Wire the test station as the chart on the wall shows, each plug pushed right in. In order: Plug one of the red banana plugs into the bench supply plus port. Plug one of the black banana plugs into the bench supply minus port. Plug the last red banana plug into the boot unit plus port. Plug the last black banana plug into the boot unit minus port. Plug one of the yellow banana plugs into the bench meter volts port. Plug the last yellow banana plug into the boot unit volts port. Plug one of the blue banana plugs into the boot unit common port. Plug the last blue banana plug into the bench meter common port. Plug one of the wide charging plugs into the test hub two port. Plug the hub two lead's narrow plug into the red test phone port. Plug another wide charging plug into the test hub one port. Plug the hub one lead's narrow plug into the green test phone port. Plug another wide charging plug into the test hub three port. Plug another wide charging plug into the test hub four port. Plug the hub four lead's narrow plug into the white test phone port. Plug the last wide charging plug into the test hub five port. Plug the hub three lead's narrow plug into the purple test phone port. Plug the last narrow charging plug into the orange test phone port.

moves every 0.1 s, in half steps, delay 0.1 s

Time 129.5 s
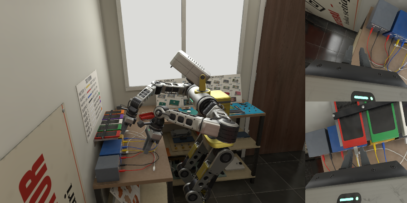C520 R446640511452588497492500600023e503588578 L484633445458590491478500597021e571593417

R527488548501474498500e489476582
R519504563501466496500e487490598
R513512567501464496500
R511518568501462496500
R511518568501462496497
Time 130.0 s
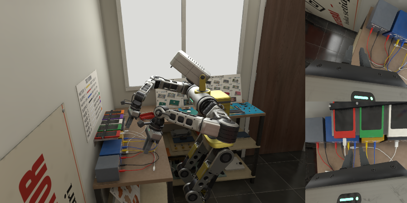C520 R452638524456589486470500595020e500584599 L484633445458590491478500597021e571593417

R511518568503462495500
R511518568503462495500
R511516568501462496500e517516578
R512518569503462495500
R511516568503462497500
